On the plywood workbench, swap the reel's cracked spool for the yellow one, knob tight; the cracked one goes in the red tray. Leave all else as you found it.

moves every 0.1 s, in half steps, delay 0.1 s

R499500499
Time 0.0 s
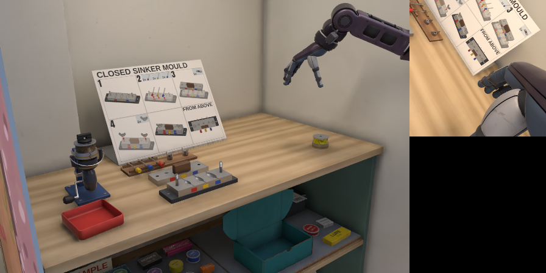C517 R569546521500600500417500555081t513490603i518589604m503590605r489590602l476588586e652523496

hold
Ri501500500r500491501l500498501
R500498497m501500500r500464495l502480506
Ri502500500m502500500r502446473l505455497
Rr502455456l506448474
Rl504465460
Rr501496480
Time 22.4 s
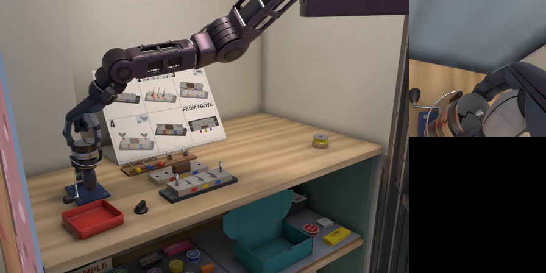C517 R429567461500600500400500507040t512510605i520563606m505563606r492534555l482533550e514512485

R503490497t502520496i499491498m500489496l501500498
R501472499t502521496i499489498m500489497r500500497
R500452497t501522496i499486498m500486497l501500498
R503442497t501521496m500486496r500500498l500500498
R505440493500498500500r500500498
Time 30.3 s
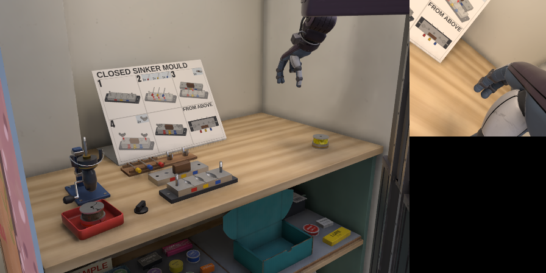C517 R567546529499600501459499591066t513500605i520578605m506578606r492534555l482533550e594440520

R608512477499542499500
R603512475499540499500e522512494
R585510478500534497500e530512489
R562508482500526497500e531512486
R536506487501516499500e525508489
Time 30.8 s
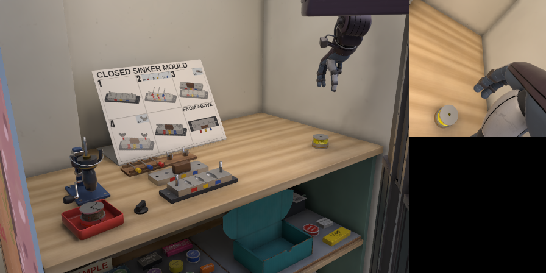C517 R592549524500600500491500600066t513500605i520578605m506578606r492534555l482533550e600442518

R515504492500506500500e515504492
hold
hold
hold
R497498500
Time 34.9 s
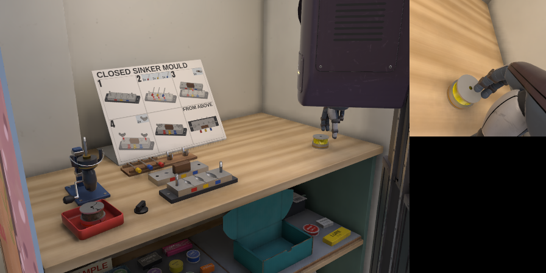C517 R594585534500600499497501600066t513500605i520578605m506578606r492534555l482533550e601476516

R486518569t500501500e517522495
R490530543500502500500i500499500e510534505
R495538518t500504500i500496500m500496500
R497540503t500512500i500488500m500488500
R499534499
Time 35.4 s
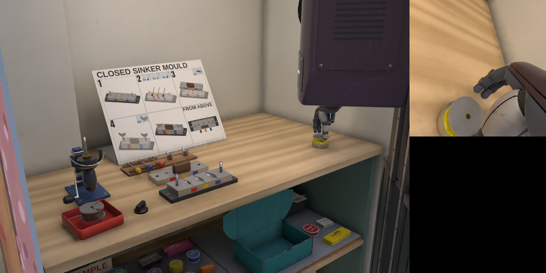C517 R592593544500600499499501600057t513504605i520574605m505574606r492534555l482533550e603483518

R497520497t500511500i500489500m500488500
Rt500510500i500488500m500487500
Rt500510500i500489500m500489500
Rt500506499i500498499m500498498
Rt501516497i499497498m499496497r500500498l500500498
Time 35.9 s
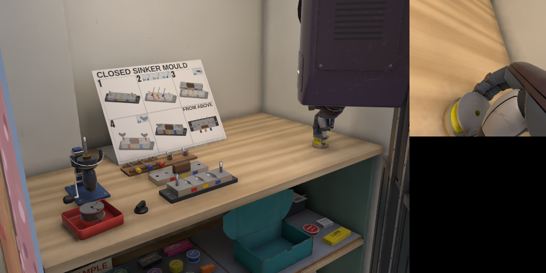C517 R592595543500600500499500600039t512511605i520563606m506563607r492534555l482533550e601486519

Rt502525494i499493498m499492496e507504496
Rt502522495i499491498m499490497r500500497l501500498e528504483
Rt502522495i499487498m500486496l501501498e543512473
Rr500500498e552516465
Rr500500498l500500498e553520461
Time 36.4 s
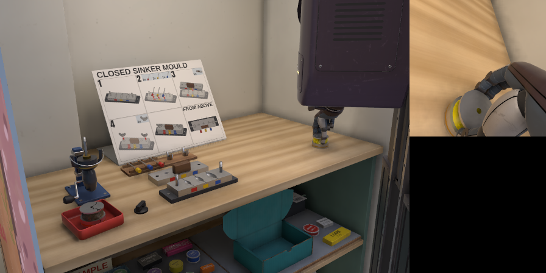C517 R592595543500600500499500600037t513515604i520564605m505564605r492534552l483534547e608487514

Rr500500498l500500498e553524458
Re554524455
Rr500500498l500500498e549530453
Re544530456
Re541536453
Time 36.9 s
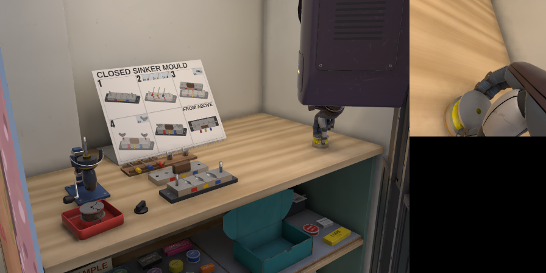C517 R592595543500600500499500600037t513514604i520564605m505564605r492534549l482534544e621493503

Rr500501498l500501499e537534454
R497484500
R496462498
R483444502501494499500
R463432504501486499500t501522495r499501499l500501500
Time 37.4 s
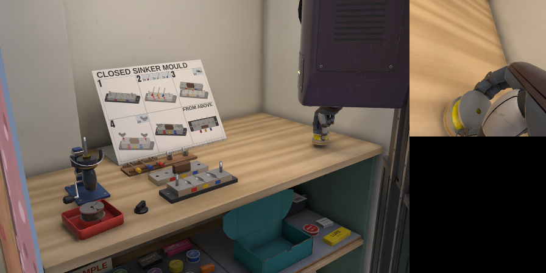C517 R592591543500600499499501600037t513514604i520564605m505564605r492535548l482534543e626494497

R436428506500474500500
R415434506500466500500
R399444507500460500500
R392452505500458500500
R389458502500458500500
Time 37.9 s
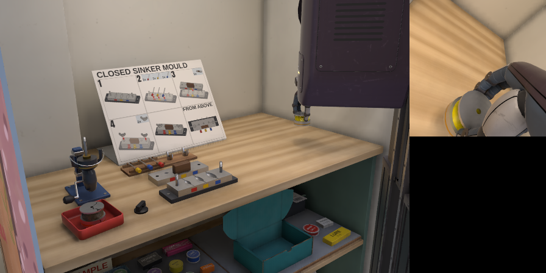C517 R571574545501600500470500595037t513514604i520564605m505564605r491535547l482535543e618479504

R387462499500458500500
R387466496500458500500
R386470492501458501500
R386472489501460501500
R382472485500458503500
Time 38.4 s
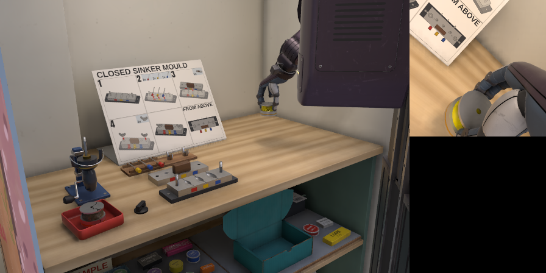C517 R544566545501600500439500579037t513514604i520564605m505564605r491535547l482535543e604475514

R381474480499460501500
R382474476500462500500
R383476470500462500500
R383476465501464501500
R385478461501466501500
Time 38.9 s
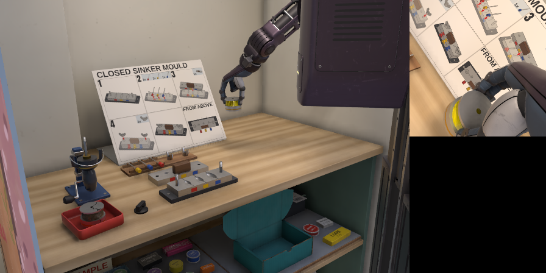C517 R515561539501600500416501555037t513514604i520564605m505564605r491535547l482535543e589477523

R389480457501468501500
R391480453501468501500
R390482445500470503500
R394482441500474500500
R395484436500476500500
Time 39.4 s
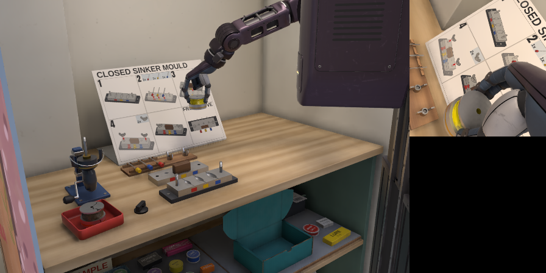C517 R488556527501600500405501532037t513514604i520564605m505564605r491535547l482535543e575496529

R399484432500478500500
R402486426501480501500
R404486422501480501500
R407488417501482501500
R411488415500486500500e396540470
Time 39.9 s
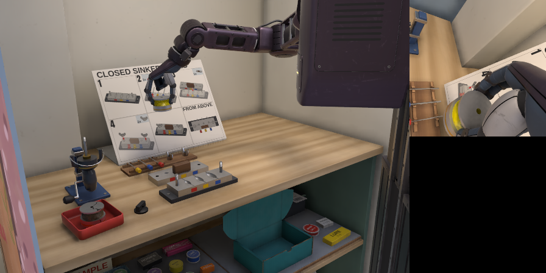C517 R465553509501600500401501515037t513514604i520564605m505564605r491535547l482535543e551519526

R416488412499488501500e400510471
R419490409501490501500e404488473
R422490403501492501500e405478469
R426490402e407470465
R431492401499496501500e412470458
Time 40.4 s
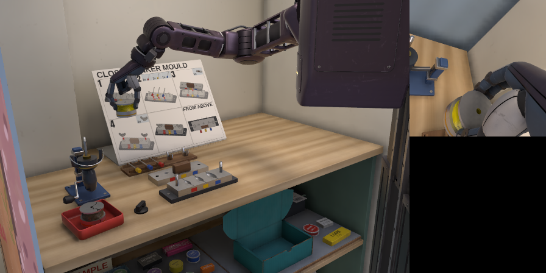C517 R444551487501600501400501507037t513514604i520564605m505564605r491535547l482535543e526518518

R434494398e414470451
R437494399e418474444
R445498405e425474443
R455504417e438482445
R473514446e464498462
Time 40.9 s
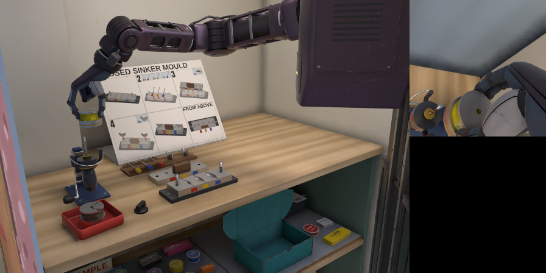C517 R429551464501600500400501506037t513514604i520564605m505564605r491535547l482535543e507511504

R489522472
R499520493
hold
hold
Rm500488497r500501500
